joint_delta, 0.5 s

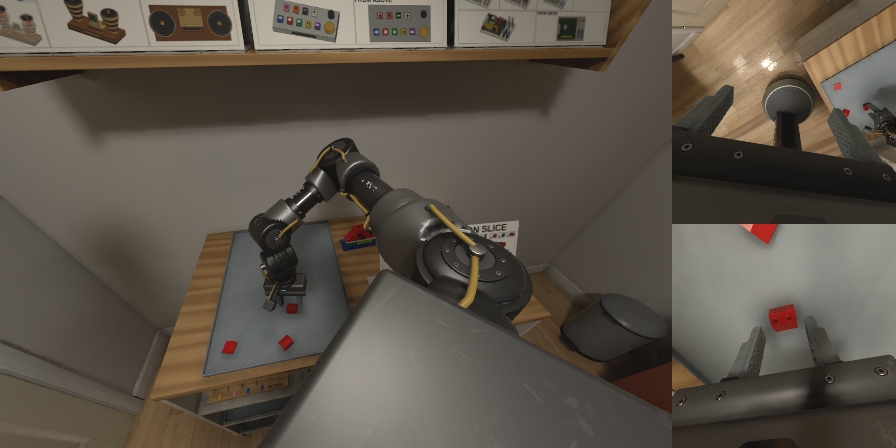R joints 86 40 -117 116 -65 -15 37, 423 -281 50, 0 -1 -100, 82 58 0, 46. L joints 137 6 -134 67 -80 56 137, 586 186 483, 0 0 -100, 0 -100 0, 110. Torso joints 806. Base. Head -54 41. Camera 99 -68 689, 44 -61 -66, -81 -58 0

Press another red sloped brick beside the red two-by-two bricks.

R483497498481512492479500 L500499499499500501499500 B500500500 E501500
